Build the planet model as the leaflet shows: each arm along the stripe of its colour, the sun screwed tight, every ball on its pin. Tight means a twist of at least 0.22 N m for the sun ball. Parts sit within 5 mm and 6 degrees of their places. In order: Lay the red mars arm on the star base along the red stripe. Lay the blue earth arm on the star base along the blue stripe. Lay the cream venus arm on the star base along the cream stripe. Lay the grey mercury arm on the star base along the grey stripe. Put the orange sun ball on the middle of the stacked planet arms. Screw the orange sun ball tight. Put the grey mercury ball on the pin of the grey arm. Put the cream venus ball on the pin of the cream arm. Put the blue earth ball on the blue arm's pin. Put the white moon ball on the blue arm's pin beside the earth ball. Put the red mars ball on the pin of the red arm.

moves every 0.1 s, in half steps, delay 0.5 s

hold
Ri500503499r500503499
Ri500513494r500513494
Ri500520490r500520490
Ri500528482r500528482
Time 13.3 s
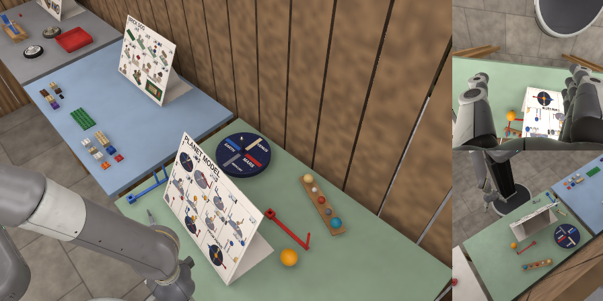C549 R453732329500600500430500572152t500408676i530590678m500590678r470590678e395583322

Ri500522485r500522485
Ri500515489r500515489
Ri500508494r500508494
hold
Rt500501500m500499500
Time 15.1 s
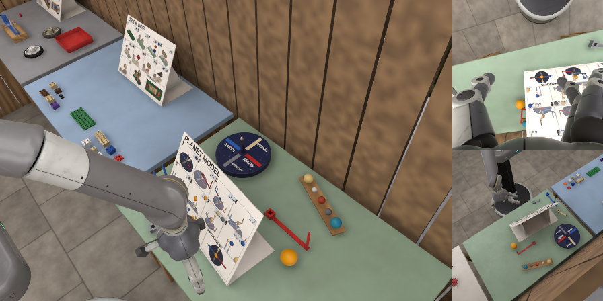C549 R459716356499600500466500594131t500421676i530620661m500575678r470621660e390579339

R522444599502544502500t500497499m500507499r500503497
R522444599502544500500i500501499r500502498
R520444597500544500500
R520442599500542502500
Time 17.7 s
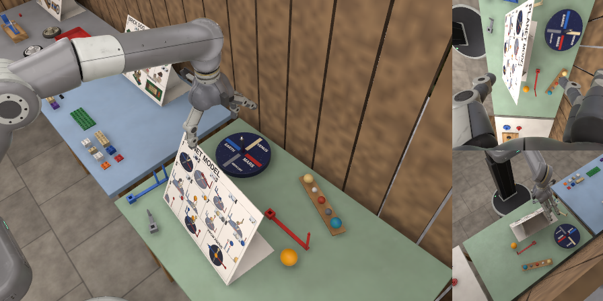C549 R482674422497600504575500566130t500423676i530625657m500576678r470625657e400594370

B521498426
R502500498 B522498423
B523498422
B523498422
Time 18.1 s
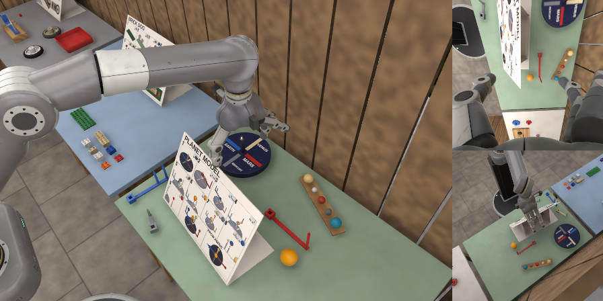C549 R502674399497600505585500552130t500423676i530625657m500576678r470625657e413593360

B522498423
B522498425
B521498428
B520499433
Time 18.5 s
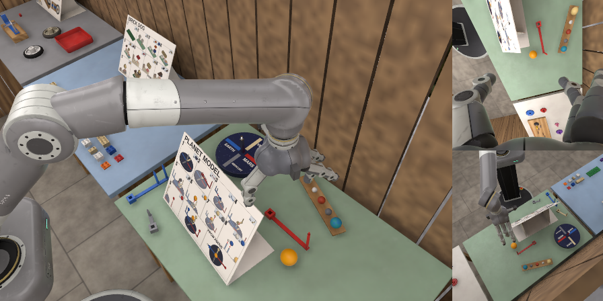C549 R522674361498600505595500531130t500423676i530625657m500576678r470625657e428593344

B518499439
B516499444
R500500502 B514499451
B511499461
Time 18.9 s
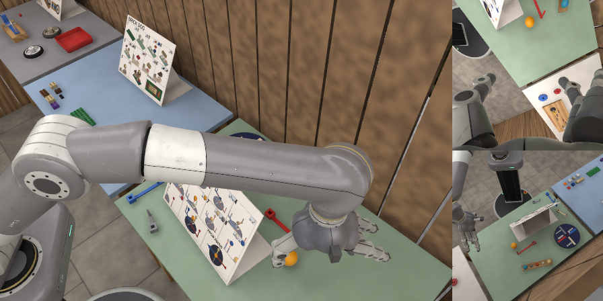C549 R534674319500600505600500507130t500423676i530625657m500576678r470625657e438593326

B508499470
R498498504 B506499479
B503500489
R502500504 B503500500
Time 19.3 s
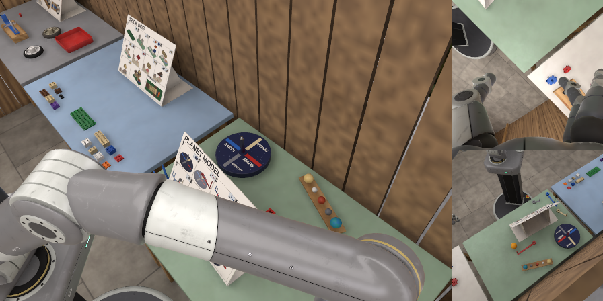C549 R536674286501600506599500489130t500423676i530625657m500576678r470625657e443594311

B508500513
B516500528
R504502502500498502500 B524500543
B530501556
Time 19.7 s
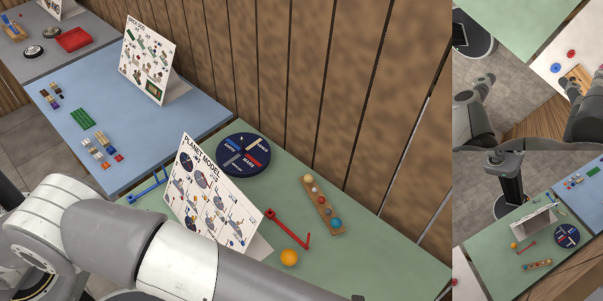C549 R535674271501600506598500481130t500423676i530625657m500576678r470625657e443593305

R502500504 B535502567
B539502572
B541503574
R502502500 B541503574
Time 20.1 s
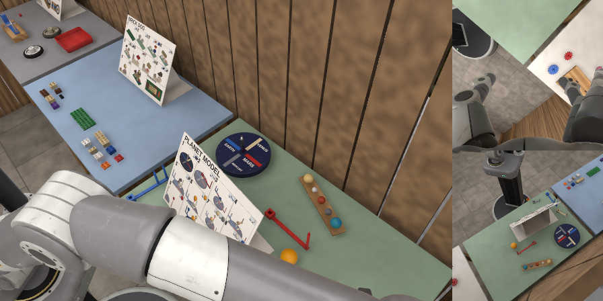C549 R543674280501600506599500486130t500423676i530625657m500576678r470625657e452594310

B539503569
B535502562
R498498498500500498500 B530502552
B523501541
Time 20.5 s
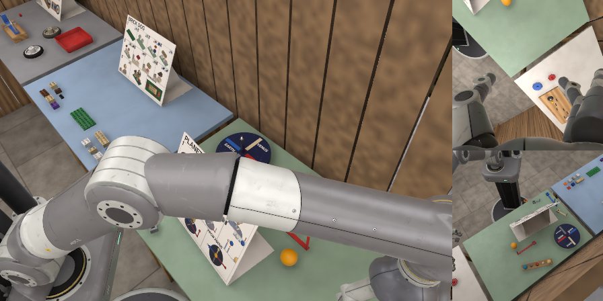C549 R566674316499600506600500506130t500423676i530625657m500576678r470625657e471594328

R498498496 B515501527
B506501511
R498498494
hold
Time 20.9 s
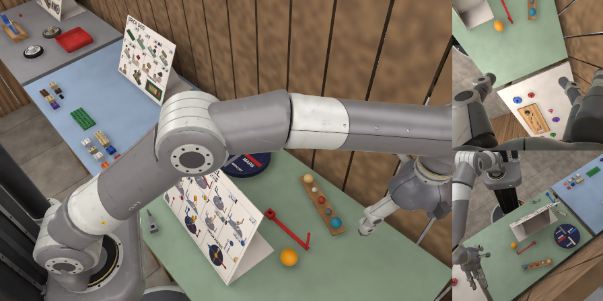C549 R582674356498600505596501526130t500423676i530625657m500576678r470625657e486594347

hold
hold
R500500500
hold
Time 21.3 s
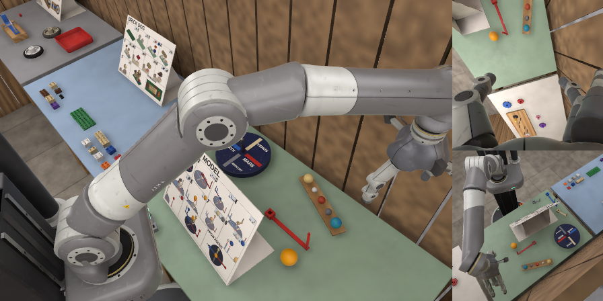C549 R585674370498600505594500533130t500423676i530625657m500576678r470625657e489594353

hold
hold
R492508506t500505500m500498500 B500500500
R482520511500498500500t500513500m500489500
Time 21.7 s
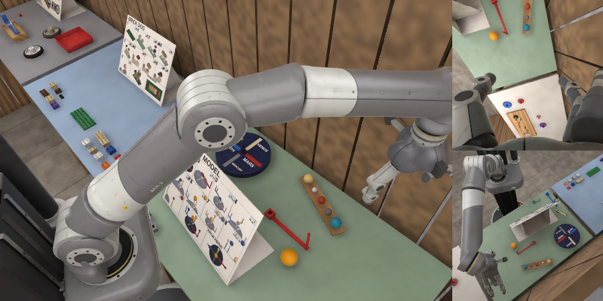C549 R585674369498600505595500533130t500423676i530625657m500576678r470625657e488593352

R467540523500494498500
R453556534498492498500m500489500
R440570542498490498500m500489500
R434576545500490498500t500503500m500489500
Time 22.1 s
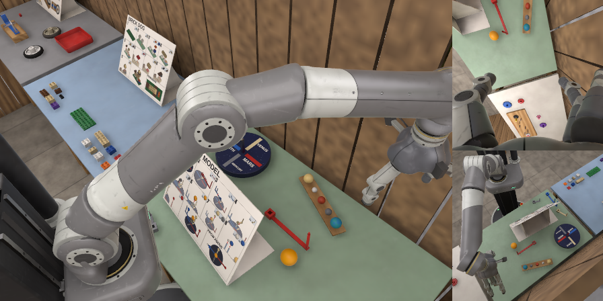C549 R585674368498600505595500532129t500423676i530625657m500576678r470625657e488593352

R432580545500490498500t500505500m500489500
R432580547498490498500t500508500m500489500
R432580547498490498500t500509500m500488500
R432580547500490498500t500509500m500488500
